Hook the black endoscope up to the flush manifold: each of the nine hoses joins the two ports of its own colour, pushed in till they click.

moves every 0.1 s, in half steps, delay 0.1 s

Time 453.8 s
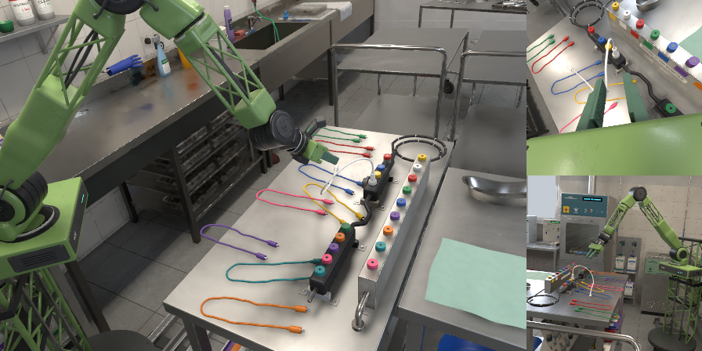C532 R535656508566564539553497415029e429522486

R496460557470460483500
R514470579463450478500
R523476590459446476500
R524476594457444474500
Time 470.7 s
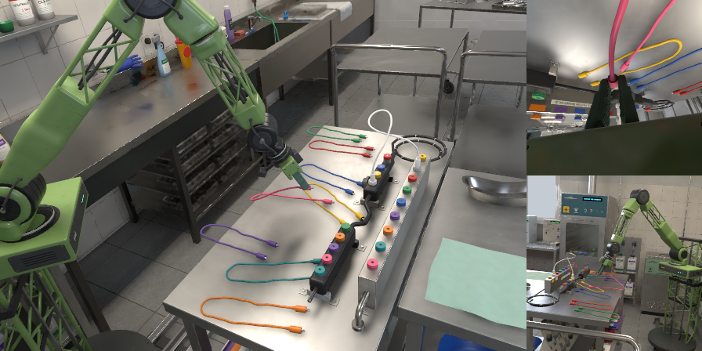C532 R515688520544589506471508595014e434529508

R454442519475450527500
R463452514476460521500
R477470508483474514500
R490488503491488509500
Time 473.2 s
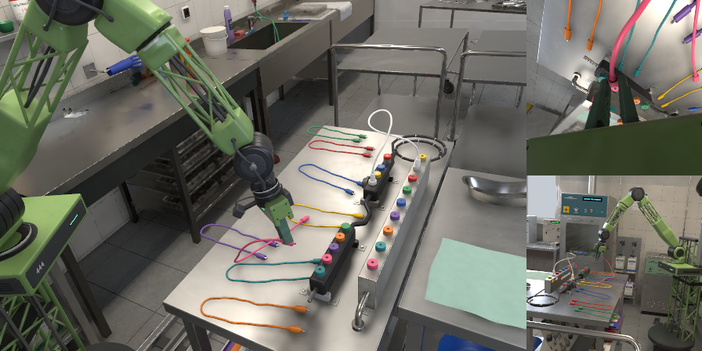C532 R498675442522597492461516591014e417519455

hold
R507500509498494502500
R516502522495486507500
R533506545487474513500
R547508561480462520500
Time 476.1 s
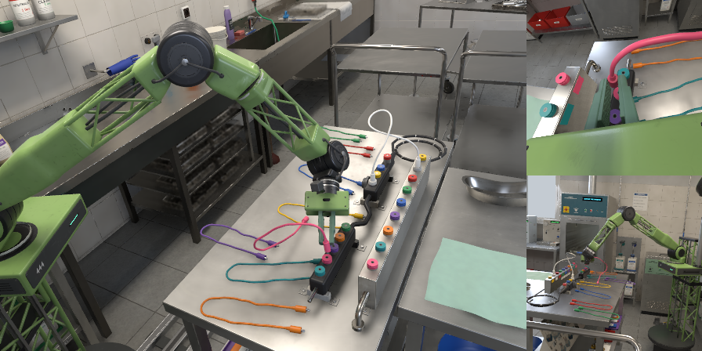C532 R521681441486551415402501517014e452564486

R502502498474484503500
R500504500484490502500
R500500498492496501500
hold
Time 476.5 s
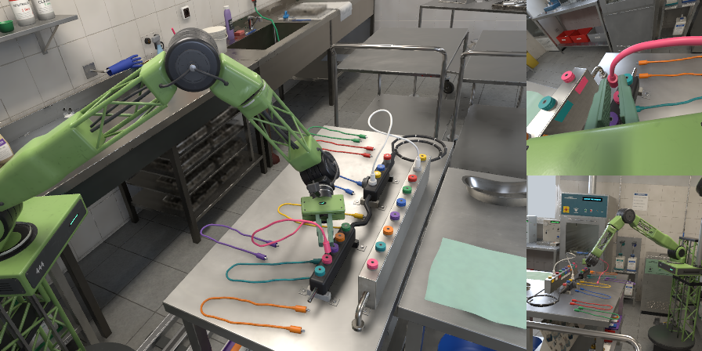C532 R521681441495532405400501505014e454569491

R500500500
hold
hold
R500498500506500501500
R498496500512500501500
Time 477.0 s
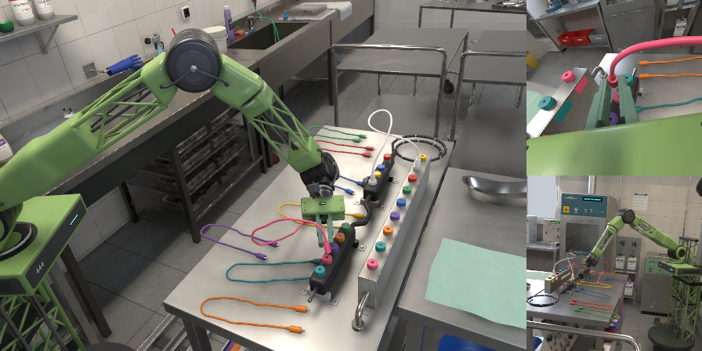C532 R521681441495532405400501505014e454570491

R496496502522500500500
R496500504532500499500
R496502504536500498500
R496502504536500498500
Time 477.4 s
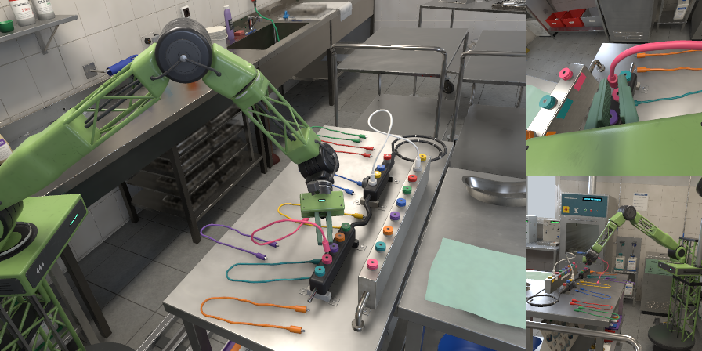C532 R520681441495549413400500505014e451563488

R498504504528500499500
R498504502518500498500
R500506502
R500502502
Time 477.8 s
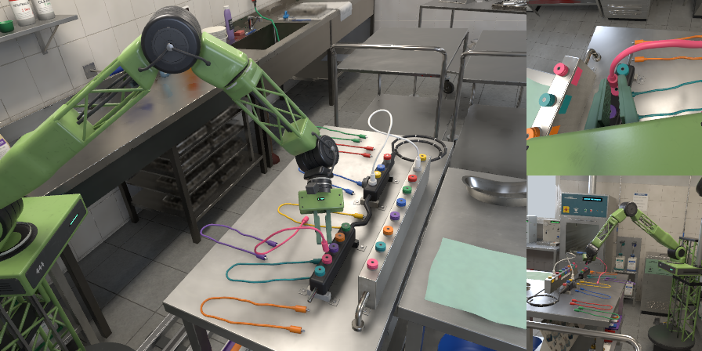C532 R520682442496563423400501505014e447555484

hold
hold
hold
hold
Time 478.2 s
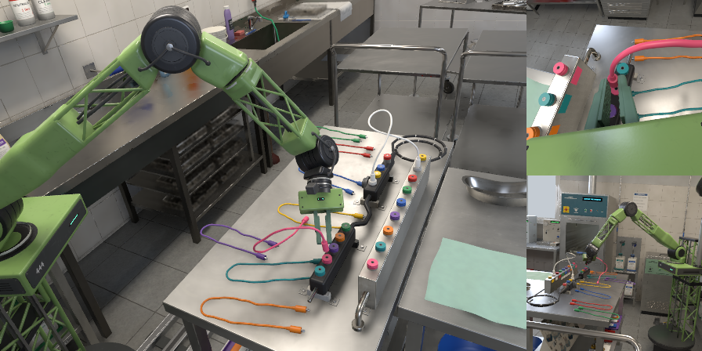C532 R520682442496563423400501505014e447555484

R500506502500500502500
R502514502
R502516502
R500514500
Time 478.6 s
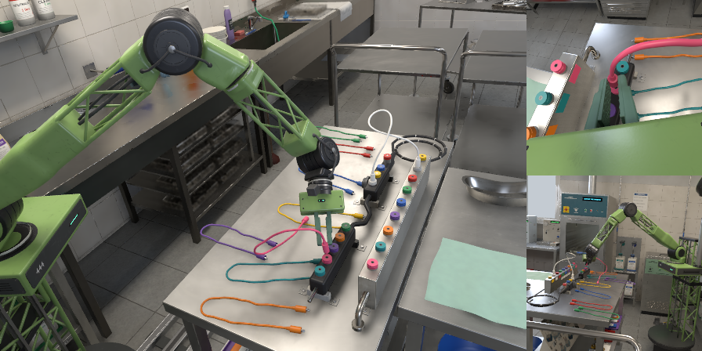C532 R520684443496563423400500505014e447556484

R500516500
R500522500
R500522500
R500524500
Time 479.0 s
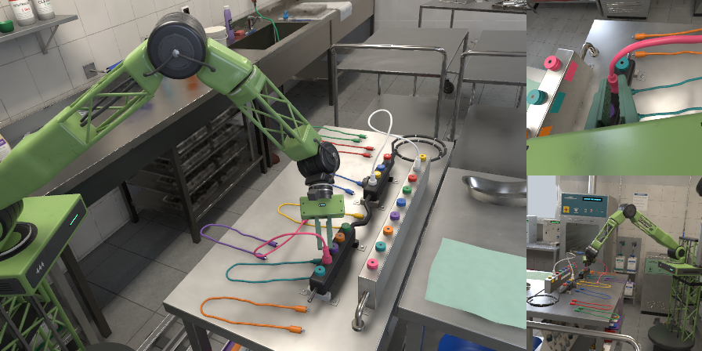C532 R520687443496563422400500505014e449558484

R500530500
R500536500
R498532500
hold
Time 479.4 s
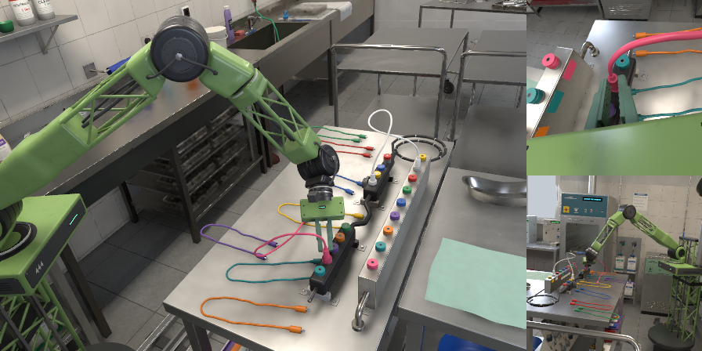C532 R521688443497561421400501505014e450561485

hold
R498516498
R498502498
R498498500
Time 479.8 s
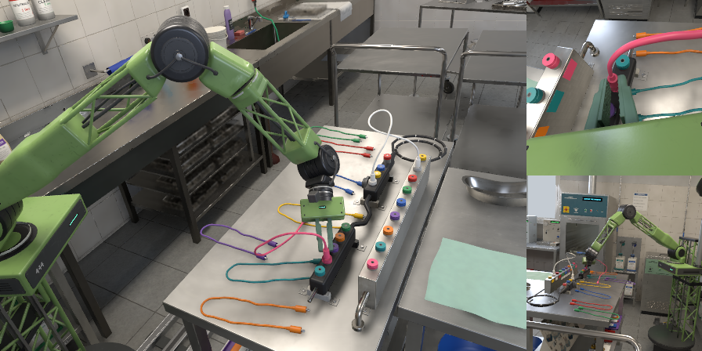C532 R521688443496561421400501505014e450561485

R498498500
hold
hold
R498498500500500500514
hold
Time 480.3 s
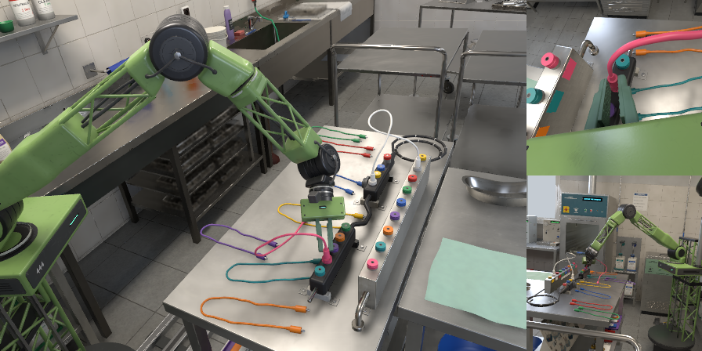C532 R521688443496563423400500505014e449560484

hold
hold
R500496504
R501490512
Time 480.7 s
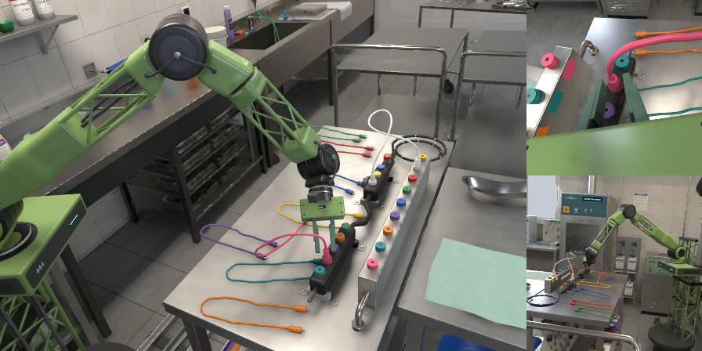C532 R521688442496563423400500505028e449559484

R499480526504500502500
R494466543510502501500
R486452558524502499500
R475446569544502497500
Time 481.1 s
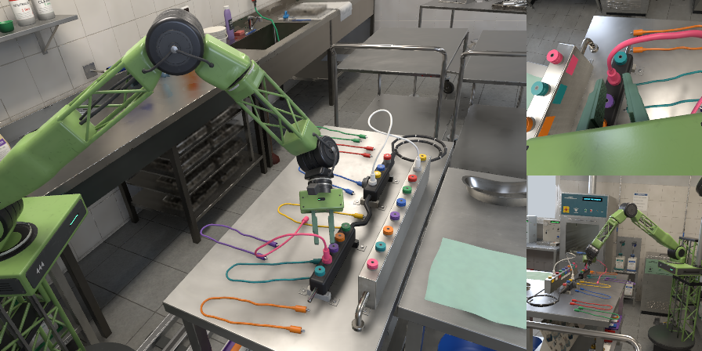C532 R520684448496566425400500505028e447556486

R465442572558500494500
R459444573563500489500
R459446571563500485500
R459444569558502480500
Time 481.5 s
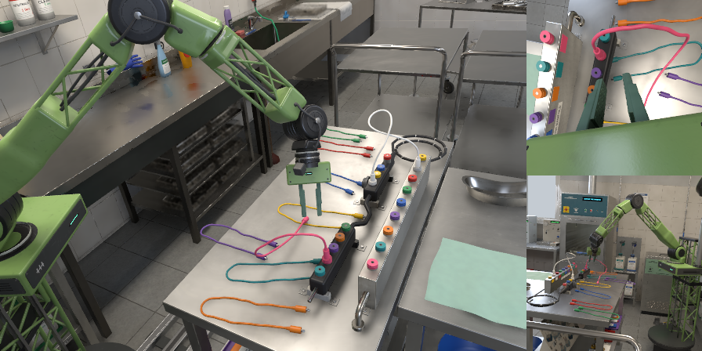C532 R513672463499589454400502506028e432535483

R459442569554502476500
R463448566548504475500
R468456560539506474500
R476474555534506478500
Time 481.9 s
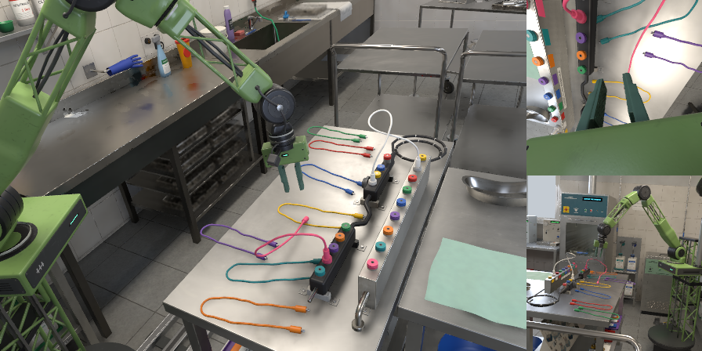C532 R506661477513598487401514509028e414516478

R485504552531510487500
R497540547528512495500
R510576539527512505500
R518596534527512511500
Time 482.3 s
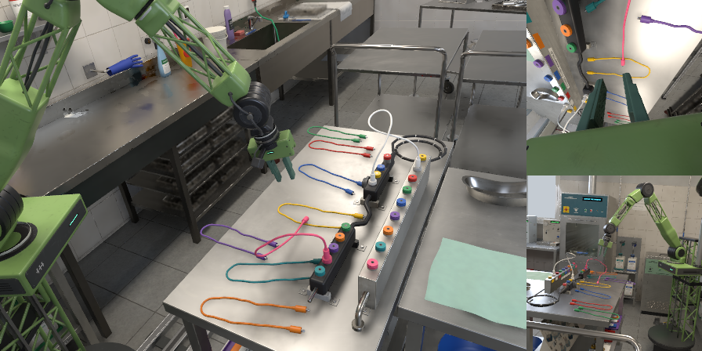C532 R502661489526596511405523522028e409513477

R525612532528514513500
R526616534528516513500
R523608532527514509500
R523594526525512507500
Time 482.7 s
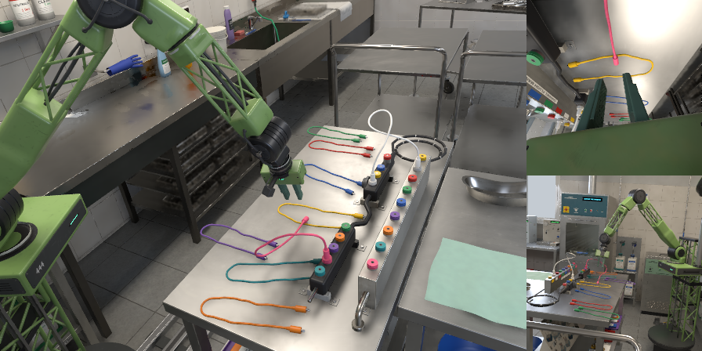C532 R505680496520595526406511533028e427529476

R514566519517510504500
R509542513510508501500
R503518508
R502504500502500500500
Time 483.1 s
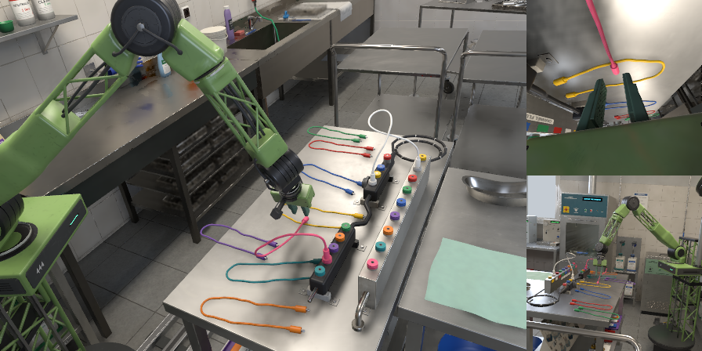C532 R509698501518591538409501542028e438542475

R500500500
hold
hold
hold
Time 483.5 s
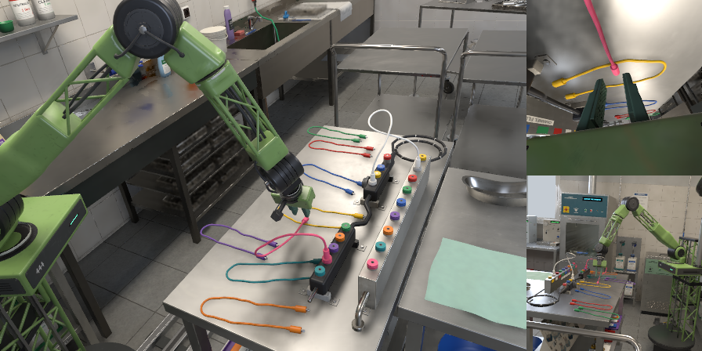C532 R510699502519590539410500543028e439543474

R503514506502500500500
R505528514504502500500
R508544521
R508548523502500498500
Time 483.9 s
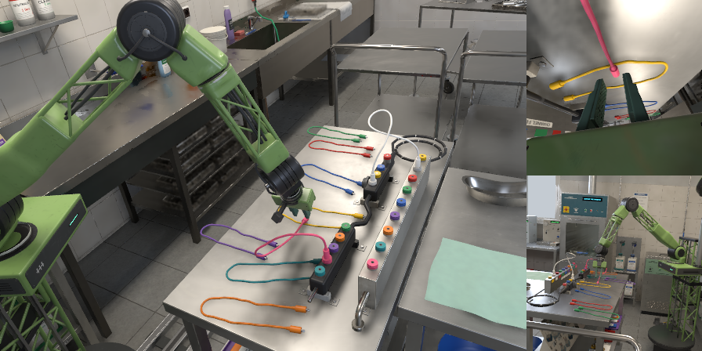C532 R510702503519589540410500543028e441546475

R508542519
R505530514
R503512508
hold
